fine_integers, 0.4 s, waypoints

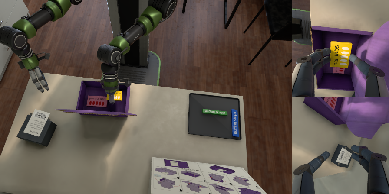R 513 -287 161, 58 40 -71, 59 39 71, 55, tips 0 -36 145, 12 35 147, -12 36 147. L 492 17 103, 0 0 -100, 100 7 0, 45, tips 0 31 145, 12 -31 147, -12 -31 147. Base. Camera 879 193 1034, -39 -3 -92, -12 99 2
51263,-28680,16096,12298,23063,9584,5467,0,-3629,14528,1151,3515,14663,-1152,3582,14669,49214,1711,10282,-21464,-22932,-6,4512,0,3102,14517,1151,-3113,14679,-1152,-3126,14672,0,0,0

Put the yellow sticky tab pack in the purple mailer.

51307,-28622,16050,12185,23083,9614,5480,0,-3655,14531,1152,3441,14638,-1152,3546,14673,49165,1643,5830,-21461,-22932,-9,3017,0,2299,14372,1151,-2349,14561,-1151,-2463,14566,-7,-12,-8
